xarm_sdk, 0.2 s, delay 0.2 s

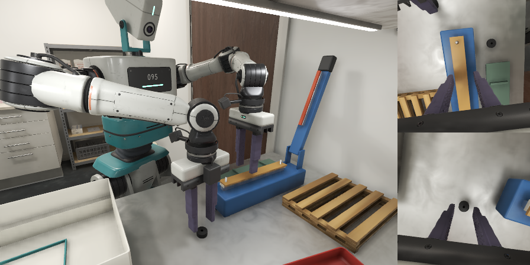R 525 -198 48, 0 0 -100, 25 97 0, 42. L 542 5 116, 0 0 -100, -93 37 0, 46. Base. Camera 759 -511 398, -58 75 -31, 79 61 -1
right.set_servo_cartesian([525.3, -198.0, 47.9, -179.8, 0.2, 165.7])
right.set_gripper_position(279)
left.set_servo_cartesian([542.4, 4.9, 115.8, -179.7, -0.2, -111.6])
left.set_gripper_position(305)
base.move(0.0, 0.0, 0.0)

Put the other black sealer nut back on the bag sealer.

right.set_servo_cartesian([525.1, -198.2, 48.0, -179.8, 0.2, 165.7])
left.set_servo_cartesian([479.3, 6.5, 135.3, -180.1, -0.1, -88.8])
left.set_gripper_position(280)
base.move(-0.1, 0.1, 0.0)
